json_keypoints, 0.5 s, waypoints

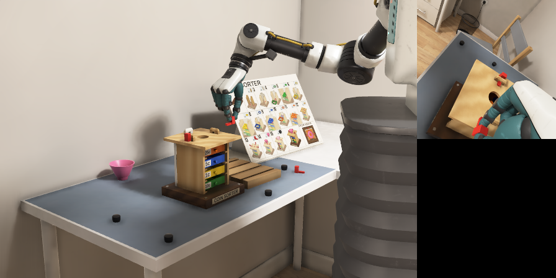R 433 -433 220, -5 -3 -100, 57 82 -6, 2, tips 15 34 124, 16 56 126, 7 45 65, -10 42 57, -22 42 52. Base. Camera 209 998 516, 19 -95 -24, -98 -20 -1
{"arm": {"points": [439.3, -429.8, 339.5, 426.5, -442.4, 220.3, 439.0, -424.4, 219.1], "thumb": [15.0, 33.6, 124.4], "index": [15.9, 56.3, 125.8], "middle": [6.6, 44.8, 64.7], "ring": [-10.5, 42.0, 57.4], "little": [-21.9, 41.5, 52.4]}, "base": [0.0, 0.0, 0.000]}

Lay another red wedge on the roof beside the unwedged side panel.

{"arm": {"points": [458.6, -453.3, 319.7, 453.9, -462.3, 199.7, 463.8, -444.7, 199.7], "thumb": [15.9, 41.0, 122.5], "index": [16.9, 49.1, 123.5], "middle": [6.6, 44.7, 64.5], "ring": [-10.7, 42.2, 57.1], "little": [-21.3, 40.5, 52.9]}, "base": [0.1, -0.1, 0.000]}
